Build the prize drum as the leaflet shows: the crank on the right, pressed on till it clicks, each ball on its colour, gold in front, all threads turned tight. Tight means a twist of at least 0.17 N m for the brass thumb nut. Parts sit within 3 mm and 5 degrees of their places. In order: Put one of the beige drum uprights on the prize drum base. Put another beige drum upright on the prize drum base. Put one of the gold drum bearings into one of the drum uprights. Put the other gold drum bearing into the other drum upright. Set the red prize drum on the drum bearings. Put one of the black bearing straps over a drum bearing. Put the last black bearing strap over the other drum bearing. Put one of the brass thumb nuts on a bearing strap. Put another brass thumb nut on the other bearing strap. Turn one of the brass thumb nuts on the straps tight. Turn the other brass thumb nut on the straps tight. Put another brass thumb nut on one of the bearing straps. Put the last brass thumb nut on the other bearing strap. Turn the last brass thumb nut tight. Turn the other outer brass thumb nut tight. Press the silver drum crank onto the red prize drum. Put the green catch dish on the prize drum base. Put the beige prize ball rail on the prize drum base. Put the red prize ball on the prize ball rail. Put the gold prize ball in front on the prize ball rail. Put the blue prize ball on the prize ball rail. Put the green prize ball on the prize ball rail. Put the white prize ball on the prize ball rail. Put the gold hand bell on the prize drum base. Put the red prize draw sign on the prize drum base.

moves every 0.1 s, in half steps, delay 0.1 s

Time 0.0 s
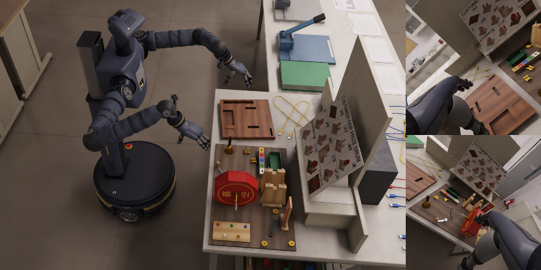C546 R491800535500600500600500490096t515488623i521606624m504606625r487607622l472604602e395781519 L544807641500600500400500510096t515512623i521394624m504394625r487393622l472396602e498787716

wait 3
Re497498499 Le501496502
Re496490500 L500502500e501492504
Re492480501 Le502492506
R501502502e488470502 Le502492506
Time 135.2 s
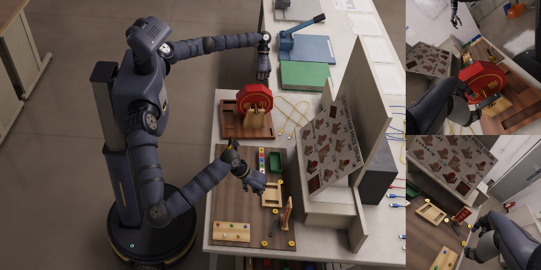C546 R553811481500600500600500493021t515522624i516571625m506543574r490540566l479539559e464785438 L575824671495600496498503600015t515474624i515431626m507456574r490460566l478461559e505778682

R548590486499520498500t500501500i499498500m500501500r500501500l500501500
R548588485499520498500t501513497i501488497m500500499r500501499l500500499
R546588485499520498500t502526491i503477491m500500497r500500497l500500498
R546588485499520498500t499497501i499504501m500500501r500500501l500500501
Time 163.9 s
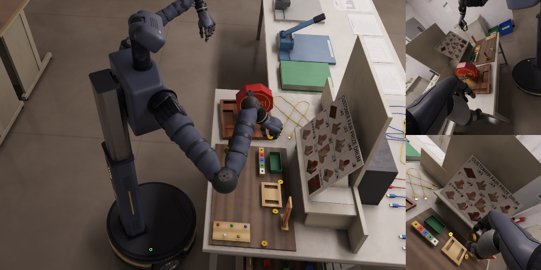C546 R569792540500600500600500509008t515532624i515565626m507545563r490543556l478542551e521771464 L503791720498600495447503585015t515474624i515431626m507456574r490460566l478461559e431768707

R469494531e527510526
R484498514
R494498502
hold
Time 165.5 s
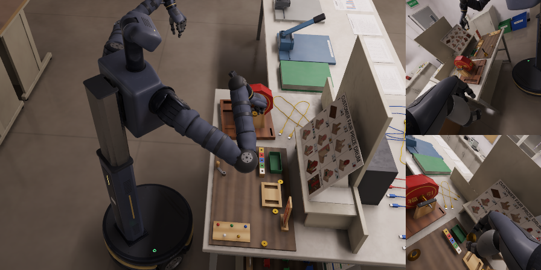C546 R556791577499600500594501535008t515532625i515565626m507545563r490543556l478542551e543775495 L455791730499600494427503568015t515474624i515431626m507456574r490460566l478461559e389769699

B484499571
B484499575
B484499577
R500500500 L500500500 B483499579
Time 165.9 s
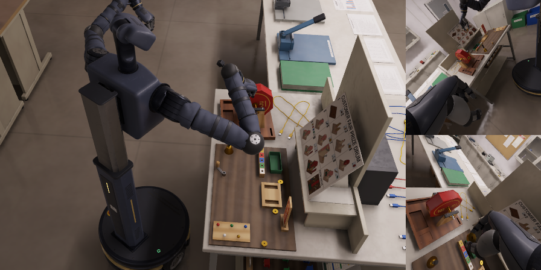C546 R547791599499600500585501552008t515532625i515565626m507545563r490543556l478542551e549775513 L417791729500600494415504553015t515474624i515431626m507456574r490460566l478461559e363769688

B482499581
B482499582
B483499581
B483499580
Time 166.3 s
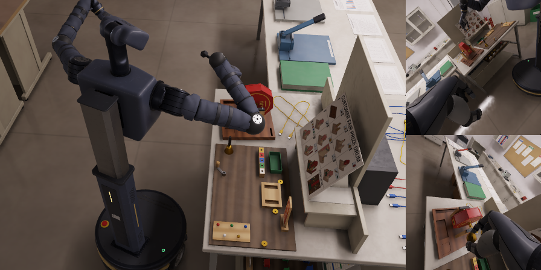C546 R529791623500600500570501572008t515532625i515565626m507545563r490543556l478542551e553775540 L372791716502600494405504530015t515474624i515431626m507456574r490460566l478461559e330769664

B483499578
B484499575
B485499571
B485499567
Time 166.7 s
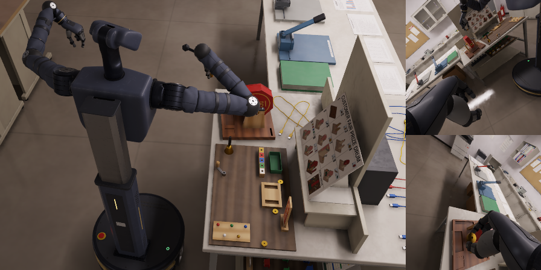C546 R508791641500600500551501586008t515532625i515565626m507545563r490543556l478542551e550775566 L333791695503600495400504507015t515474624i515431626m507456574r490460566l478461559e304769633

B486499562
B488499556
R502500499 L503500501 B490499549
B491499541
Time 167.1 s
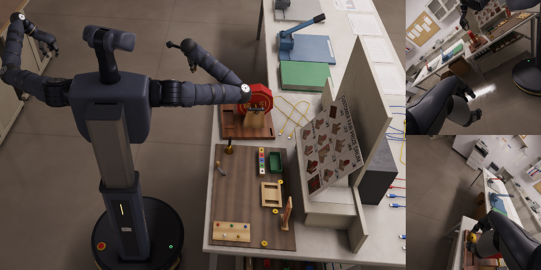C546 R488791651500600500534500594008t515532625i515565626m507545563r490543556l478542551e543775586 L306791672504600496401504488015t515474624i515431626m507456574r490460566l478461559e289769605

B492499534
R504500499 L503498501 B494499527
B496499519
L503500501 B498499511
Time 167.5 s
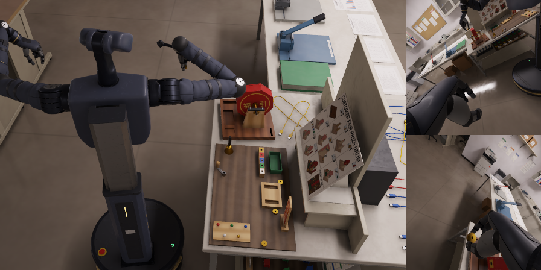C546 R477791655500600500525500597008t515532625i515565626m507545563r490543556l478542551e538775597 L294791658505600496402504479015t515474624i515431626m507456574r490460566l478461559e283769587

L503502503 B500500506
B503500512
B509500526
L496500500 B514500542
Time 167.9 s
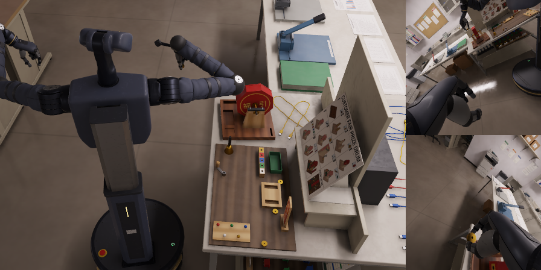C546 R474791658500600500521500598008t514532625i515565626m507545563r490543556l478542551e536775600 L291791654504600496403503475015t515474624i515431626m507456574r490460566l478461559e281769583

Rt502511497 L494502500 B518500555
R493500505 B521501565
L497502499 B523501570
B523501569
